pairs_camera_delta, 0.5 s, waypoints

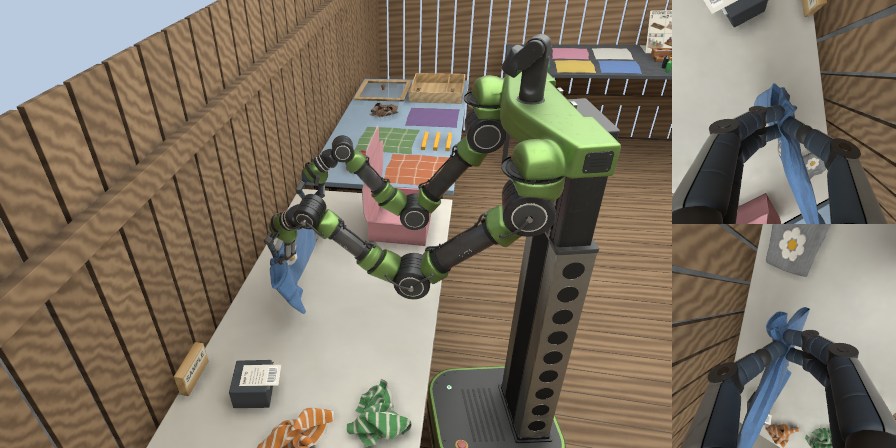R -98 -84 1852, -23 76 61, 96 7 28, 0, tips 0 -7 142, 12 8 144, -12 8 144. L -178 100 1594, -23 76 61, -80 -50 33, 0, tips 0 6 141, 12 -8 144, -12 -7 144. Base. Camera 1299, -7 -82 -56

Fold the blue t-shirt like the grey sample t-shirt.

R: position x=+1 y=+0 z=+0 grip=+1 thumb thumb_x=+0 thumb_y=+17 thumb_z=-9 index index_x=+0 index_y=-13 index_z=-6 middle middle_x=+0 middle_y=-15 middle_z=-7 | L: position x=+0 y=+0 z=+0 thumb thumb_x=+0 thumb_y=-14 thumb_z=-7 index index_x=+0 index_y=+12 index_z=-6 middle middle_x=+0 middle_y=+12 middle_z=-6
